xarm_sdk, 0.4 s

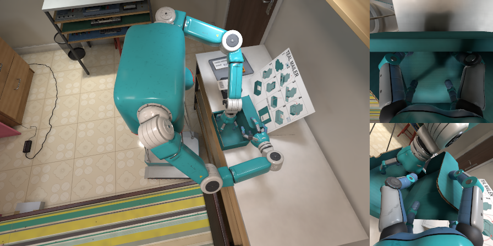R 459 -121 158, -22 93 -31, 97 25 6, 74, tips 0 -44 123, 51 0 123, 0 43 123, -46 0 123. L 365 -36 15, 0 0 -100, 55 84 -1, 93, tips 0 53 123, 53 0 123, 0 -53 123, -53 0 123. Base. Camera 135 -542 1014, -1 46 -89, 100 0 -1
right.set_servo_cartesian([459.4, -120.6, 157.9, 168.2, -71.6, 115.8])
right.set_gripper_position(499)
right.move_thumb(0.0, -43.9, 123.3)
right.move_index(50.6, 0.0, 123.0)
right.move_middle(0.0, 43.5, 123.0)
right.move_ring(-46.4, 0.0, 123.2)
left.set_servo_cartesian([364.8, -36.3, 14.9, -179.7, -0.1, 146.9])
left.set_gripper_position(627)
left.move_thumb(0.0, 53.0, 123.4)
left.move_index(52.5, 0.0, 123.2)
left.move_middle(0.0, -53.4, 122.8)
left.move_ring(-53.0, 0.0, 123.1)
base.move(0.0, 0.0, 0.0)

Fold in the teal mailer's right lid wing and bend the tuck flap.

right.set_servo_cartesian([462.9, -119.8, 171.6, 170.4, -71.5, 113.2])
right.set_gripper_position(501)
right.move_thumb(0.0, -44.1, 123.3)
right.move_index(36.1, 0.0, 123.3)
right.move_middle(0.0, 44.6, 123.3)
right.move_ring(-49.0, 0.0, 123.1)
left.set_servo_cartesian([364.4, -34.7, 2.7, -179.7, 0.1, 146.7])
left.set_gripper_position(628)
left.move_thumb(0.0, 52.9, 123.5)
left.move_index(52.6, 0.0, 124.9)
left.move_middle(0.0, -53.5, 122.7)
left.move_ring(-61.7, 0.0, 123.0)
base.move(0.1, 0.0, 0.0)
